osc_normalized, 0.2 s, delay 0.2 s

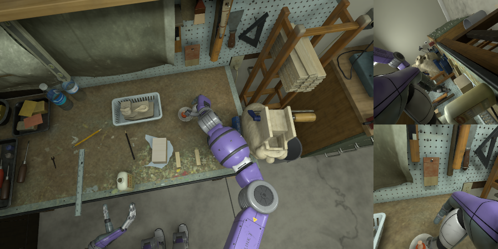R 661 -276 138, 27 42 -87, 85 -53 0, 17, tips 15 24 124, 15 69 125, 7 43 74, -10 40 66. L 293 84 125, 99 -14 -4, 14 99 0, 94, tips 15 8 124, 21 -101 126, 4 -101 125, -13 -102 122. Camera 273 -194 983, 34 -5 -94, -17 -98 -1

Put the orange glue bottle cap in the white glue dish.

[0.000, 0.000, 0.000, 0.000, 0.000, 0.000, 0.64, 0.000, 0.000, 0.000, 0.000, 0.000, 0.000, 0.000, 0.000, 0.000, 0.000, 0.000, 0.000, 0.000, 0.000, 0.000, 0.000, 0.000, 0.000, -0.96, 0.000, 0.000, 0.000, 0.000, 0.000, 0.000, 0.000, 0.000, 0.000, 0.000, 0.000, 0.000]
